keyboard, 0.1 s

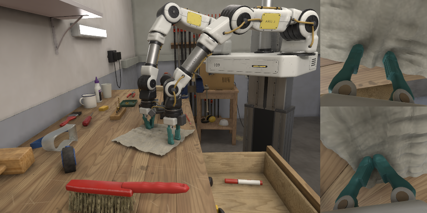R -63 344 972, 0 100 0, -63 0 -78, 0. L 36 341 812, 0 100 0, 57 0 82, 32. Camera 1238, -1 25 97, 100 5 0

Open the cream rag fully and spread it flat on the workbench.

R> d2 f1 w5
